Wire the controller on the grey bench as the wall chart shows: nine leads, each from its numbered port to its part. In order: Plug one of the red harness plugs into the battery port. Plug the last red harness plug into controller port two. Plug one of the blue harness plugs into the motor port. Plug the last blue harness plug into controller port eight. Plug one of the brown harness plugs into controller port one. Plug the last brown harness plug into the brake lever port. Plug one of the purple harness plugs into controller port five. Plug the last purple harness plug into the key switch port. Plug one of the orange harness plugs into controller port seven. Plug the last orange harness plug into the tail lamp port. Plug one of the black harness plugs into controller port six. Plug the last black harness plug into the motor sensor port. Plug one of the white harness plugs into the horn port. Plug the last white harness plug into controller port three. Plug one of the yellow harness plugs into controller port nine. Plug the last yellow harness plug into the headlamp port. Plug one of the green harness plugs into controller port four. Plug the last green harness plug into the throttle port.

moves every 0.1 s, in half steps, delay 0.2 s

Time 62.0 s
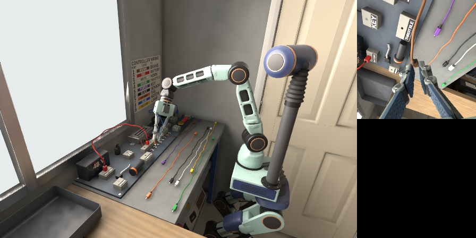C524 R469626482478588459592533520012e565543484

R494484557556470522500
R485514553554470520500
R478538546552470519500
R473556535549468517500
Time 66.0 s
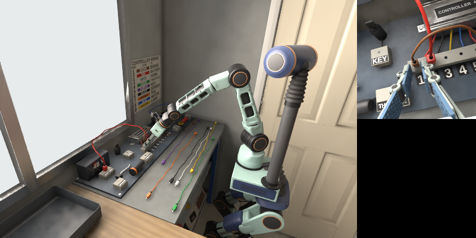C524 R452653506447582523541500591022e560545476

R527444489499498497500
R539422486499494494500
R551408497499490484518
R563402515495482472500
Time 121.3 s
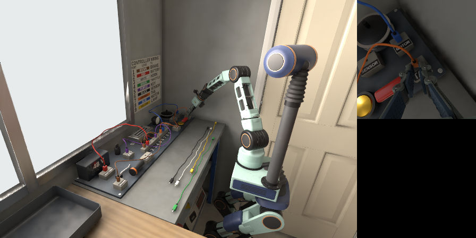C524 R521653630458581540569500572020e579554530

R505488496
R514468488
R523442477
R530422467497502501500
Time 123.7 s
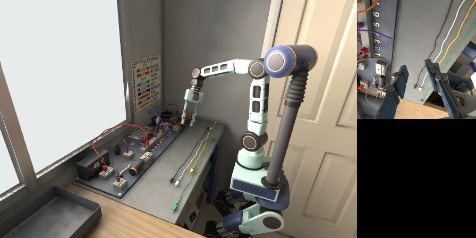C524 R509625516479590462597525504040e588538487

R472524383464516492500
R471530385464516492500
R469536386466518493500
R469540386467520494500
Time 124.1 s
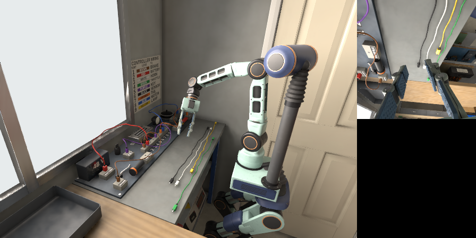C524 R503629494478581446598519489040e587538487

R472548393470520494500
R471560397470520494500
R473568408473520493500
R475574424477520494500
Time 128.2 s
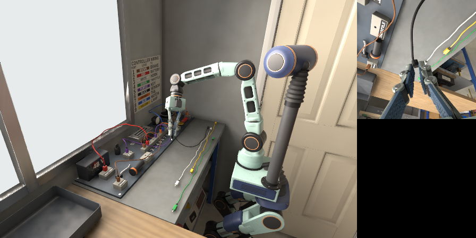C524 R488623491491587452592526530012e573542494

R493482595547474528500
R493486595548474529500
R490496595548474529500
R487508593549474527500
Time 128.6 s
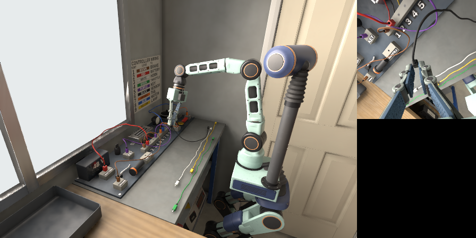C524 R487618512480596480577528557012e579540490

R480524588549472527500
R474540579546470525500
R466564569543472522500
R460582555538476519500
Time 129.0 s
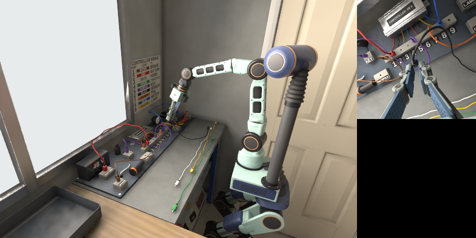C524 R483621531462592508558517580012e586539486

R459584535527482514500
R462580520517486507500
R470564511509492504500
R480544508
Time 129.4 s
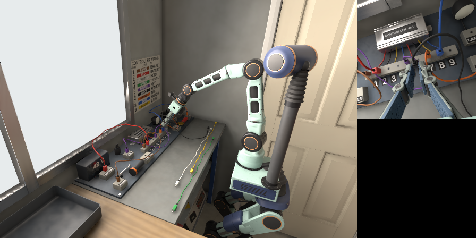C524 R475637542450583522543502590012e582539490

R491522503502500501500
hold
hold
hold
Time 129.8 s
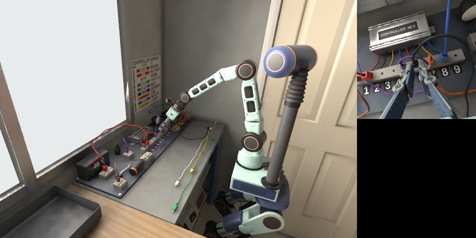C524 R471645544448582524541499591012e575541494

R500502500
R500504500
R497516501
R493528503499500502500
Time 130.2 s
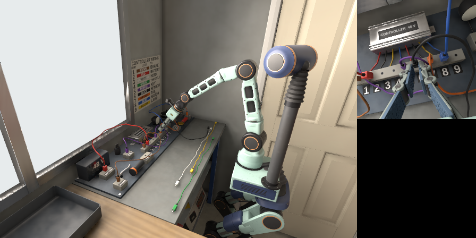C524 R472645544448582524541499591012e575541494

R491528506
R491520506
R493514503
R500512500
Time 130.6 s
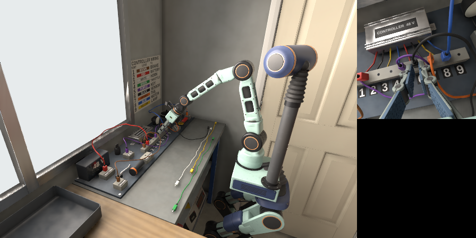C524 R470651544448582523541500591012e572542496

hold
hold
R498508499
R497510501
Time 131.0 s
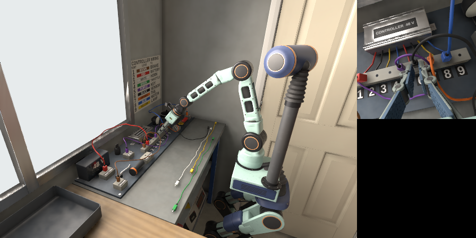C524 R470651545447581524541500591012e571543497

R497516501
R497520501
R497526501
R497530501
hold
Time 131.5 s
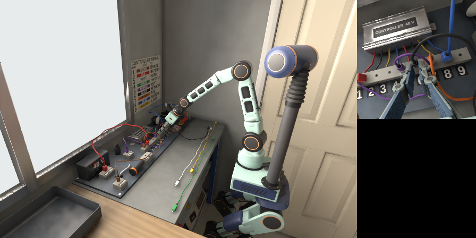C524 R470653545446581524541500591012e570543498

R500520500
R500510500
R500500500
R500498500
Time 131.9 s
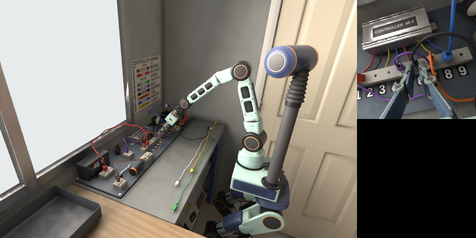C524 R470653545446581524541500591012e570543498

hold
hold
R500498500500500500510
hold
hold
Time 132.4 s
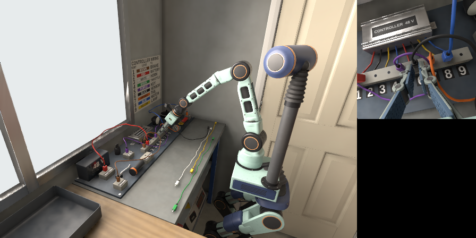C524 R470653545447582524541500591012e570543498

hold
R504490498
R515472493
R525450488501498498500
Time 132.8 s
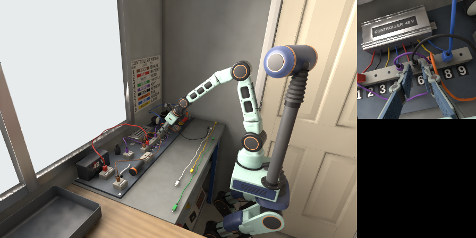C524 R470653545447582523541500591022e571543497

R535428485501494496500
R548416490499486487518
R563414497500476478500
R574422510502468470500
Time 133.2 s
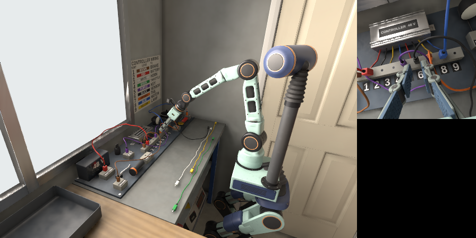C524 R476640542449583522538498593022e582539490

R588434524504460459500
R595454539506458453500
R595474546509460452500
R594488553511460449500
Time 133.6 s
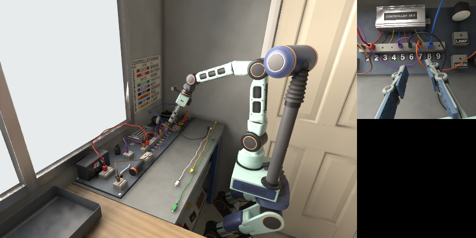C524 R491625544463592514516491598040e587539487

R593498555515462447500
R589508557518462447500
R589514557519462448500
R585522557519464448500
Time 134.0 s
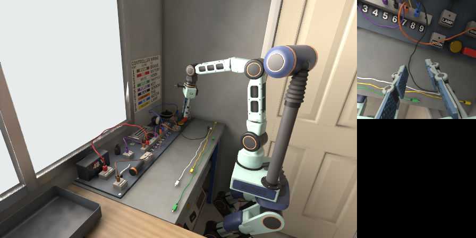C524 R511622555493599515482484597040e585539491

R583530555522464447500
R579540558525462449500
R575550557526460452500
R569562555528460453500
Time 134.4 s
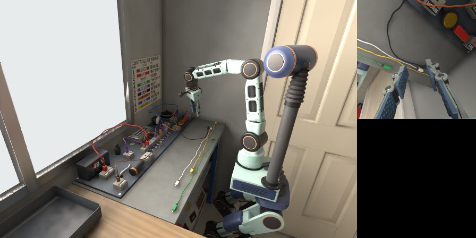C524 R530626566524592531450484585040e581540493

R557572552529458459500
R546580546525460464500
R536580540521464470500
R523572530516470480500
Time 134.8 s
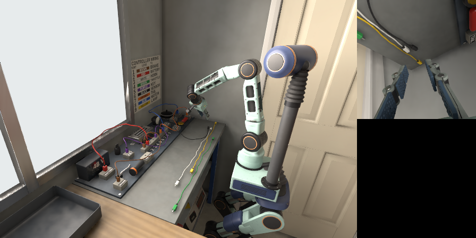C524 R545639578539572557423492563040e579541495

R511554520511478488500
R505534511505488493500
R502516504
R500504500500498500500
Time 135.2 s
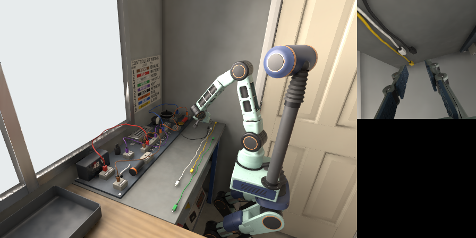C524 R551653585536558573410499544040e571544501

hold
hold
R502508490500488500479
R508514479502476501500
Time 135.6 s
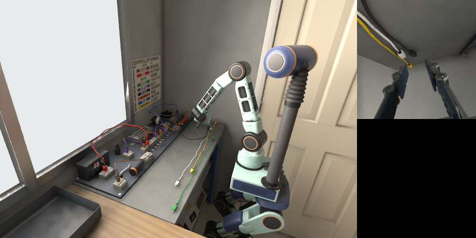C524 R551655585535557574409500542040e570544502

R509516472503472499500
R507518476500474500500
R503524485498484499500
R502528497
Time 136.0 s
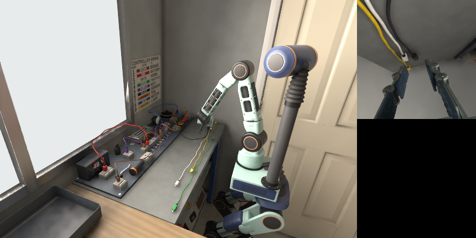C524 R552658580522556580404500526037e574542499

R503522514e486508527
R506508526
R509502533
R507502532
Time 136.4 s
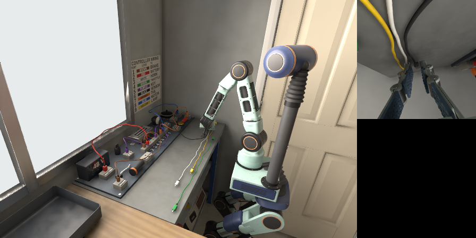C524 R553663581518557580403500522019e572544503

R507502532
R508504530
R505502521500500500481
hold
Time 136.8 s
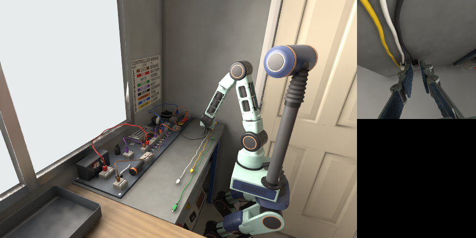C524 R554663588519557580403500522019e571545506

hold
hold
hold
hold
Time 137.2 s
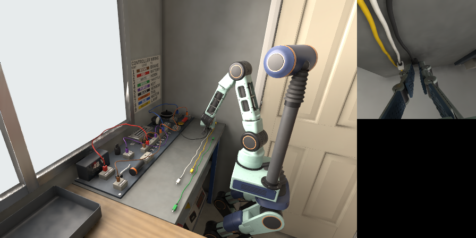C524 R555663590519557580403500523012e571545506

hold
hold
R497486493500502500500
R495468489499508502500
R490450486496518502500
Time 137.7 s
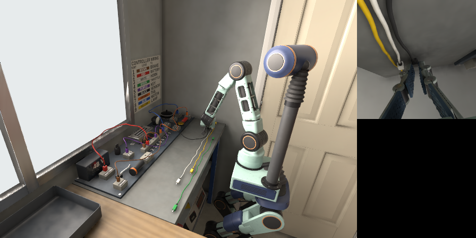C524 R555663590519557580403500523012e571545506

R483440486492526504500
R473428486490534508500
R468424490488538514500
R460422494486542520500
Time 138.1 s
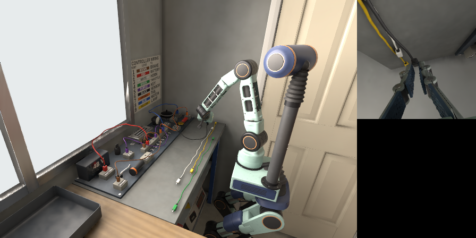C524 R551649586530562573408498540012e577541498

R456424501484540523500
R450432509483538527500
R447440517486536531500
R443446526486536534500
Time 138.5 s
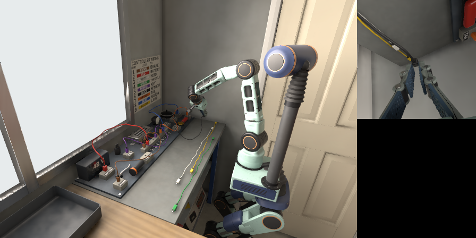C524 R541633587537575554425489566012e577542499

R438454533485536539500
R439466538487532540500
R441472542488532542500
R443480543488532545500
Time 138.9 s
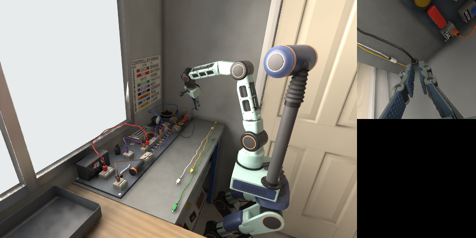C524 R530623592529588538447481583012e573544505

R443488543486532549500
R443496543487532550500
R444506542489532551500
R447518538489532551500
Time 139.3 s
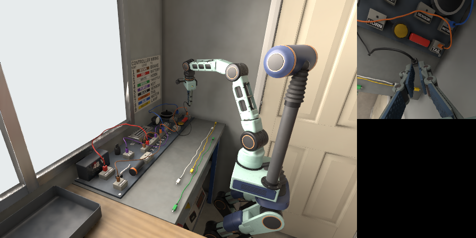C524 R517619602505597524477477595012e570548515

R450528536489532551500
R454540531487534550500
R459552527487536550500
R464562524491534545500
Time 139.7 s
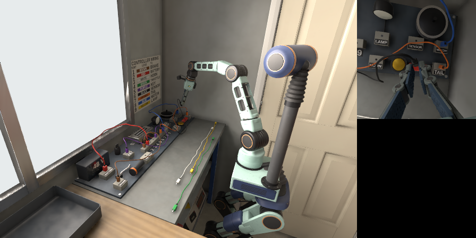C524 R505625611470594518512485598012e573552524

R469566517492530536500
R474566513495524525500
R478562511496516517500
R483548507499508509500
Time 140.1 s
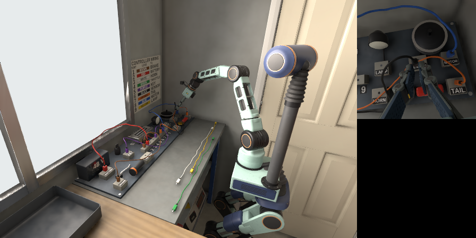C524 R497639615450584522536498593012e576553528

R488532504499504504500
R494514501
R498506499
hold
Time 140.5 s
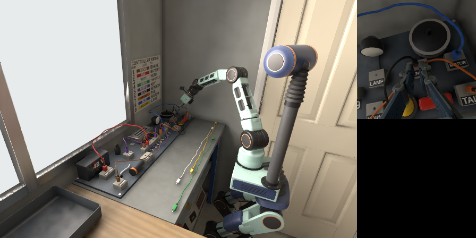C524 R494646616447582523540500592012e576556531

hold
R500514500499500497500
R497528501
R493530503
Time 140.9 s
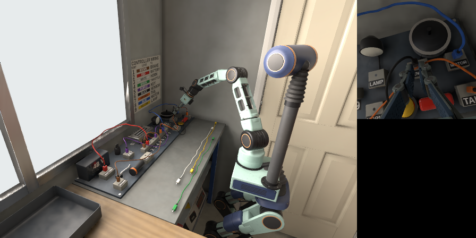C524 R494646616447582523540500592012e575556531

R491520503
R493514503
R499512502
R499512502
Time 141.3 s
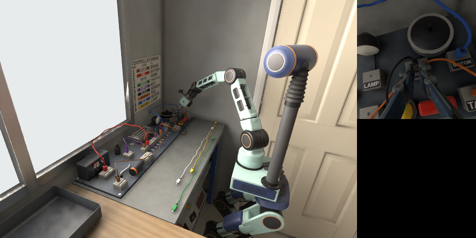C524 R493651617448582523540500592012e574558534

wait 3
R496510502
R496516502
R496522502
R497528501
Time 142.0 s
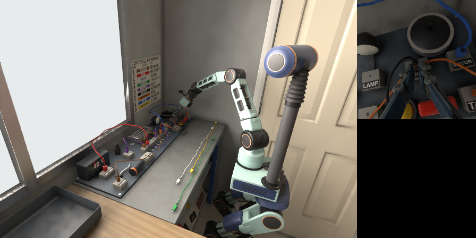C524 R493652617448582523540500592012e574558534

R499530502
hold
hold
R497510501
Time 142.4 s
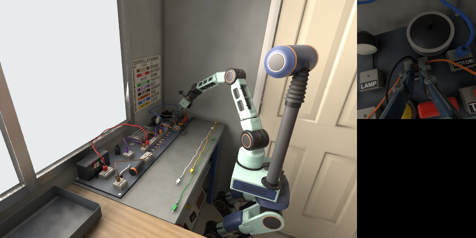C524 R493654617447581524540500592012e574559535

R497500501
R497498501
hold
hold
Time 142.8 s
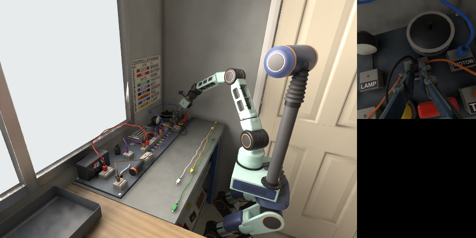C524 R493654617448582523540500592012e574559535

R499498502500500500510
hold
R500500500
hold
